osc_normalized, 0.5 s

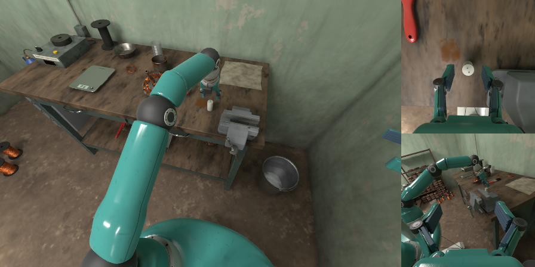R 420 -321 307, 35 93 -7, 91 -36 -19, 96. L 719 130 89, 32 0 -95, 0 -100 0, 52. Camera 131 19 618, 56 15 -81, 26 -97 0

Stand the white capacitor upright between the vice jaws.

[0.000, 0.000, 0.000, 0.000, 0.000, 0.000, -1.00, -0.006, -0.003, -0.193, 0.000, 0.000, 0.000, 0.55]
